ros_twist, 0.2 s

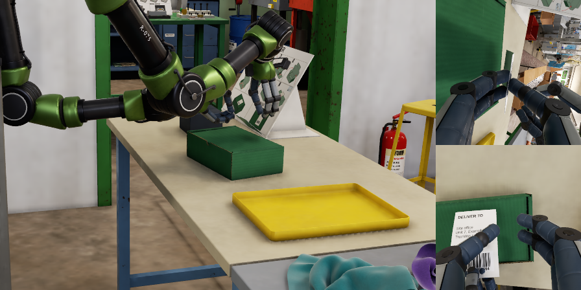R 670 -94 967, 13 -2 -99, -16 -99 0, 21, tips 0 -20 146, 12 19 147, -12 19 147. L 606 -25 957, 87 2 -49, 49 -8 87, 0, tips 0 7 145, 12 -5 147, -12 -7 146. Base. Camera -621 -1474 1384, 61 74 -26, 78 -63 3

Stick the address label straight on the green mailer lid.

right_twist: {linear: {x: 0.000, y: 0.000, z: 0.000}, angular: {x: 0.00, y: 0.00, z: 0.00}}
right_gripper: {position: 0.021}
right_thumb: {thumb_x: 0.000, thumb_y: 0.000, thumb_z: 0.000}
right_index: {index_x: 0.000, index_y: 0.000, index_z: 0.000}
right_middle: {middle_x: 0.000, middle_y: 0.000, middle_z: 0.000}
left_twist: {linear: {x: -0.002, y: 0.007, z: -0.004}, angular: {x: 0.00, y: 0.00, z: 0.00}}
left_gripper: {position: 0.000}
left_thumb: {thumb_x: 0.000, thumb_y: 0.000, thumb_z: 0.000}
left_index: {index_x: 0.000, index_y: 0.000, index_z: 0.000}
left_middle: {middle_x: 0.000, middle_y: 0.000, middle_z: 0.000}
cmd_vel: {linear: {x: 0.000, y: 0.000}, angular: {z: 0.00}}
